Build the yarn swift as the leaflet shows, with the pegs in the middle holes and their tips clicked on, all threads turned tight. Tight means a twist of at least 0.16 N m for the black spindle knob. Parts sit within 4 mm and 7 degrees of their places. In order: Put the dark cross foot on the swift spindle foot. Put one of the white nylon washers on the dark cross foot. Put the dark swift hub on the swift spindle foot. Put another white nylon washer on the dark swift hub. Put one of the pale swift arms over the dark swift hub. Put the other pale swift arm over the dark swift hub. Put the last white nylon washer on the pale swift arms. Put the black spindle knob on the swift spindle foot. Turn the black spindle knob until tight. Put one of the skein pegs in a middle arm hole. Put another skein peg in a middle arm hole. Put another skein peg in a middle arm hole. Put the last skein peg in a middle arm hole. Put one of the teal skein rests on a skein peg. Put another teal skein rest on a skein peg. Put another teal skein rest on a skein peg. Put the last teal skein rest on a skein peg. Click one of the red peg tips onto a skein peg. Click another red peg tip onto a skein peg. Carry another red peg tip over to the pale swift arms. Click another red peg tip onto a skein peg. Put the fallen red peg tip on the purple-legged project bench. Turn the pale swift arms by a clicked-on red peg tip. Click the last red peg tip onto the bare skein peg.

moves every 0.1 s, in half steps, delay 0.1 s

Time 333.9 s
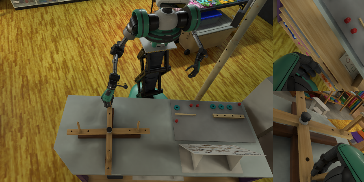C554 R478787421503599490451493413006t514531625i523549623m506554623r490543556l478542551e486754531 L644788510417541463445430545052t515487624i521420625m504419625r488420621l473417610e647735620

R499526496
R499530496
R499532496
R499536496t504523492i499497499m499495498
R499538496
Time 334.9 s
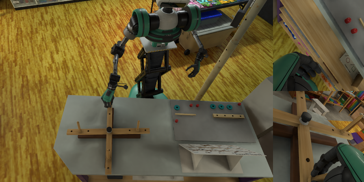C554 R478788420503599489451492413005t513530625i522548623m506553623r490543556l478542551e486755531 L644788511417541463445430546052t515487624i521420625m504419625r488420621l473417610e647735620

hold
hold
hold
hold
R499498508506502500500
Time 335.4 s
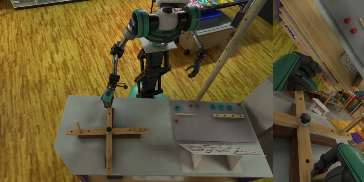C554 R478787420503599489452492413005t514532624i522549623m505554623r490543556l478542551e486754530 L644788510417541463445430545052t515487624i521420625m504419625r488420621l473417610e647735620

R502484517513502499500
R502478511516502500500t502520493i499495498m500492497
R501474502514500501500t500515495i499496498m500492497
R500474494511500501500t499512497i500497499m500493498
R500476494511500501500t499511497m500495498
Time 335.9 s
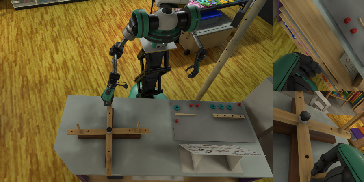C554 R478782422503600500451501413005t515533624i523551624m506556624r490543556l478542551e484753526 L643788510417541463445430545052t515487624i521420625m504419625r488420621l473417610e647735620

R499480496i500497499m500494497
R502484499t499510497i499498499m500496498
R500488500t498508497i499499499
Rt498507498
R498496501
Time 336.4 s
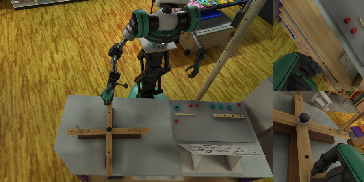C554 R478779421503600503450504413006t515533624i523552624m506556625r490543556l478542551e483752523 L643788510417541463445430545052t515487624i521420625m504419625r488420621l473417610e647735620

Rt499510497i499496499m500493497
R501498502t499513496i499495498m500491496
Rt499515495i499494497m500490495
R501494502t498511496i499496498m499492496
R500474500t498512496
R497458500502500496500t499514495i499495498m499490495
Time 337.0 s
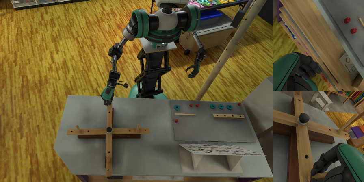C554 R478778421503600503450504413005t515534624i523551624m506557625r490543556l478542551e483752523 L643788510417541463445430545052t515487624i521420625m504419625r488420621l473417610e647735620

R495466497508500485500t500517495i499494498m500488494
R493492495515500471500t500517494
R492510494515500471500t500518494
R493512495511500479500t501517494i499496498m498490495
R497508497t501512496i500499499m498492496
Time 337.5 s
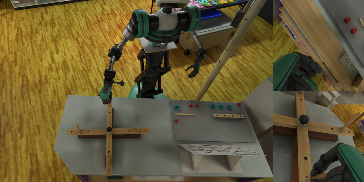C554 R478774421519597511452519414004t513534624i523549623m508557625r490543556l478542551e482750516 L643788510417541463445430545052t515487624i521420625m504419625r488420621l473417610e647735620

Rt500509498i500501500m499493497
R501500502500500500500t500508498m500492496
Rt500509497m499490495
Ri500499500
hold
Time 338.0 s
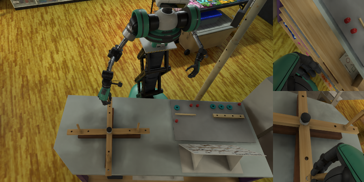C554 R478775420521597513453522415005t514533624i523550623m506556625r490543556l478542551e482750516 L644788510417541463445430545052t515487624i521420625m504419625r488420621l473417610e647735620

Rt500511497i499498499
R500510500t500514496i499497499m500489495
R501524502t500515496i499497499m500489494
R503526503t500515495
Rt500514496
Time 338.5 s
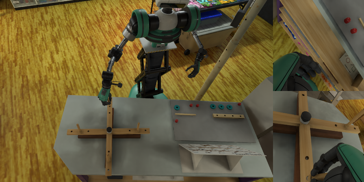C554 R478777421522597513453522415004t514533624i523550623m505556625r490543556l478542551e483750516 L643788510417541463445430545052t515487624i521420625m504419625r488420621l473417610e647735620

Rt500513496m500491495
Rt500512496i500498499
Rt499510497m500492496
R499500498i500499499m500491495
R499504498t499511497m500490495
R499508498
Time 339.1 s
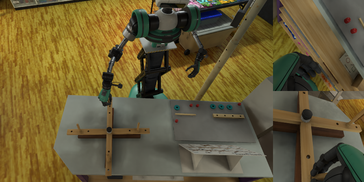C554 R478779421521597513453522415004t514533624i523549623m505556625r490543556l478542551e483751517 L643788510417541463445430545052t515487624i521420625m504419625r488420621l473417610e647735620

R500510500t499513496i499498500m500489494
R500510500
R500510503497500500500
R501512504494500500500t500512496m500491495
R500512506492500499500t500511497i500499499m500492496
